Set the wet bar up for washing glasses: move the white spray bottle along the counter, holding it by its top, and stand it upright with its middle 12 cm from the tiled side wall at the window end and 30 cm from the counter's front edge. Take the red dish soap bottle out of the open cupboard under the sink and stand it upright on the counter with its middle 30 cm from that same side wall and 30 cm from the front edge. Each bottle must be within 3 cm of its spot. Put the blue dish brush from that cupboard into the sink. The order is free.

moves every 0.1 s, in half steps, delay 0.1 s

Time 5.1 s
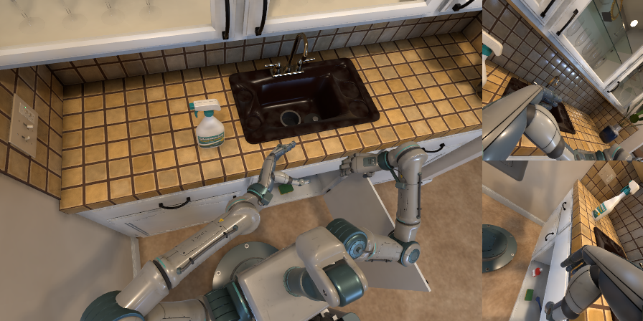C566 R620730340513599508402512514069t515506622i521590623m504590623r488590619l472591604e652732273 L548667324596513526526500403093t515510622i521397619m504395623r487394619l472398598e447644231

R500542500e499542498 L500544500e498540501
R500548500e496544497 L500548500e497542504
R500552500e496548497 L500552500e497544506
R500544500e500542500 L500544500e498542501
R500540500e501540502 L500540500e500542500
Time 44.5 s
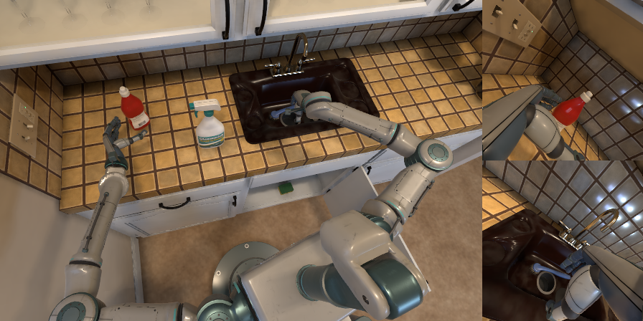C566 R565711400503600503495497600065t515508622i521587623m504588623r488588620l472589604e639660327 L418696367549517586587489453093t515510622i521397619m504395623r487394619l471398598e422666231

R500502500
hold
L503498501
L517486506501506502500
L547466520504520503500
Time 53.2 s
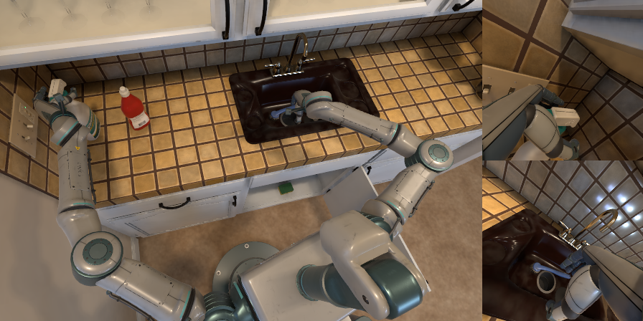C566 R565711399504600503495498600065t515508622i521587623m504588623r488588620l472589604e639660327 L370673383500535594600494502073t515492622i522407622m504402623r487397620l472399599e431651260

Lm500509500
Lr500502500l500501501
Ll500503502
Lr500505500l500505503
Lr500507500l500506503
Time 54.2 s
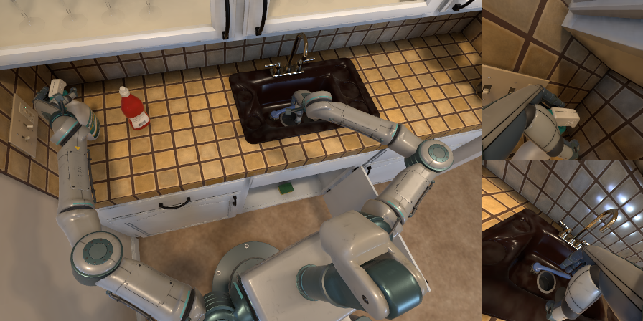C566 R565711399504600503495498600065t515508622i521587623m504588623r488588620l472589604e639660327 L370673383500535594600494502065t515492622i521412623m504412623r487409620l472410604e431651260

hold
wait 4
L501498497
L500490484
L498480467
L501472452
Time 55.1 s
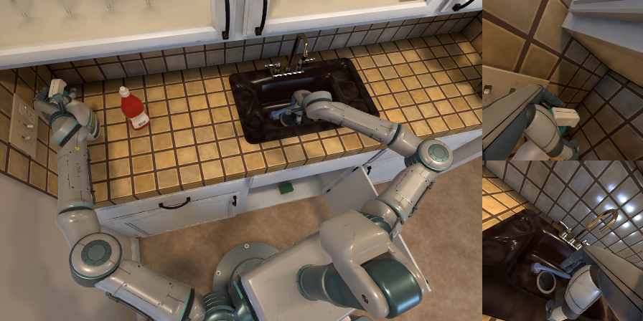C566 R565711399504600502495498600065t515508622i521587623m504588623r488588620l472589604e639660327 L370672382500535594600494502065t515492622i521412623m504412623r487412620l472411604e430650259

L505468443
L512474434
L520482432
L525494441
L525502450
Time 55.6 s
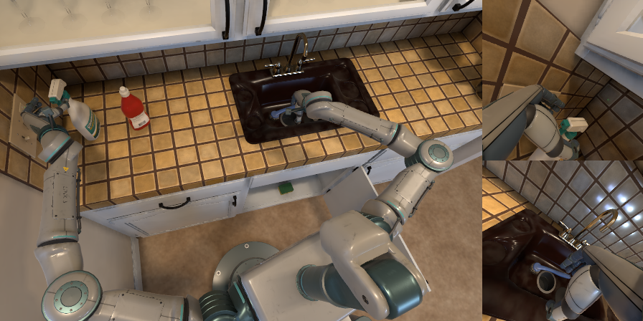C566 R565711399503600503495498600065t515508622i521587623m504588623r488588620l472589604e639660327 L372665366499535594600494503065t515492622i521412623m504412623r487412620l472411604e426648240

L522506465
L517506477
L509504488
hold
hold
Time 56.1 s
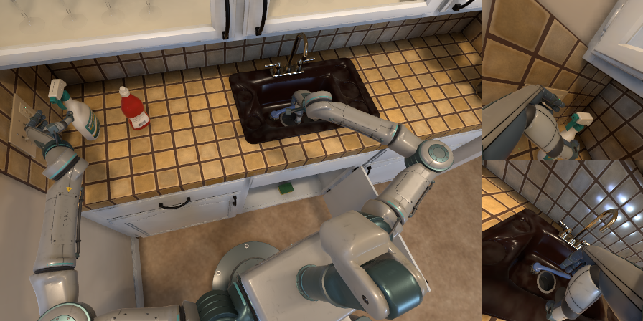C566 R565711399503600503495498600065t515508622i521587623m504588623r488588620l472589604e639660327 L377666357500535594600494502065t515492622i521412623m504412623r487412620l472411604e424650228

hold
hold
hold
hold
hold
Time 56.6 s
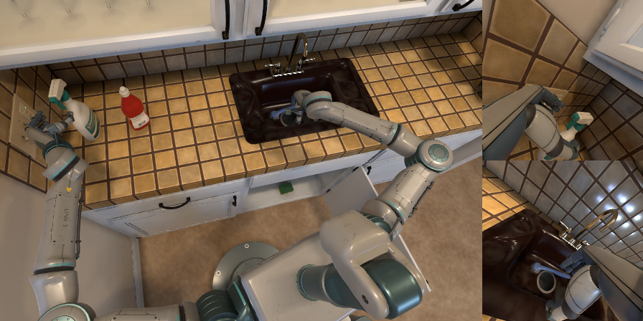C566 R565711399504600503495498600065t515508622i521587623m504588623r488588620l472589604e639660327 L377666357500535594600494502065t515492622i521412623m504412623r487412620l472411604e424650229

hold
hold
hold
hold
hold
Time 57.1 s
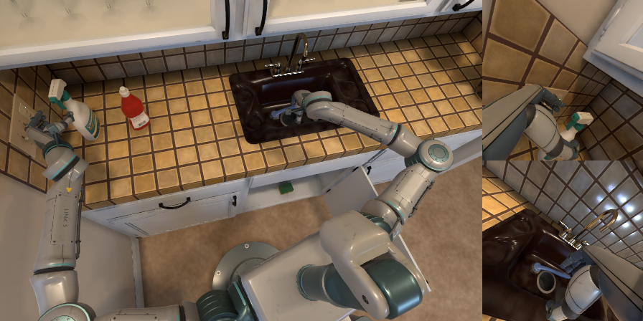C566 R565711399504600503495498600065t515508622i521587623m504588623r488588620l472589604e639660327 L377666357500535594600494502065t515492622i521412623m504412623r487412620l472411604e424650229

done
